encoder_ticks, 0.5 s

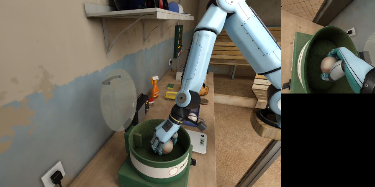R joints 12 35 41 136 51 -19 -91, 603 128 167, 2 -26 -97, 62 76 -19, 63, tips 15 11 125, 21 87 126, 4 92 125, -12 90 121, -27 85 110. Torso joints 788. Camera 499 613 661, 37 -82 -43, -92 -40 -4
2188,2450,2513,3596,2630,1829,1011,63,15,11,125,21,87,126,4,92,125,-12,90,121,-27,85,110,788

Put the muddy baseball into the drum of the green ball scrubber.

2183,2470,2511,3591,2632,1817,1011,67,14,9,125,22,89,126,4,94,125,-12,92,121,-27,86,110,788
